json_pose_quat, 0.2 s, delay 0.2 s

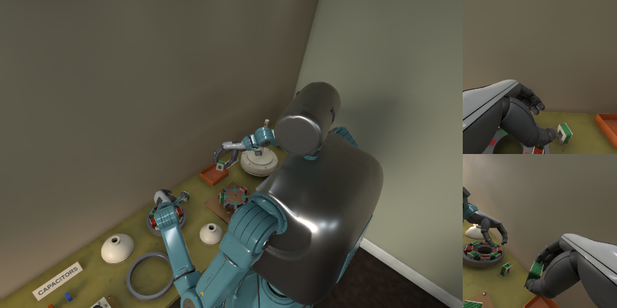R 456 -68 935, 10 50 -86, 84 42 34, 27, tips 15 25 124, 22 67 125, 4 67 125. L 502 162 865, 19 -75 -64, -97 -24 0, 40, tips 15 -19 124, 21 -74 126, 4 -74 126. Base. Camera -104 570 1733, 47 -59 -65, -74 -67 8
{"right": {"position": [0.456, -0.068, 0.935], "rotation": [0.082, -0.474, -0.840, -0.251], "gripper": 0.027, "thumb": [0.015, 0.025, 0.124], "index": [0.022, 0.067, 0.125], "middle": [0.004, 0.067, 0.125]}, "left": {"position": [0.502, 0.162, 0.865], "rotation": [0.261, 0.712, -0.559, 0.336], "gripper": 0.040, "thumb": [0.015, -0.019, 0.124], "index": [0.021, -0.074, 0.126], "middle": [0.004, -0.074, 0.126]}, "base": [0.000, 0.000, 0.000]}

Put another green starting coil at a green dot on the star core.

{"right": {"position": [0.417, -0.113, 0.881], "rotation": [0.113, -0.388, -0.883, -0.240], "gripper": 0.012, "thumb": [0.019, 0.048, 0.117], "index": [0.021, 0.053, 0.121], "middle": [0.005, 0.061, 0.123]}, "left": {"rotation": [0.260, 0.712, -0.559, 0.335]}}
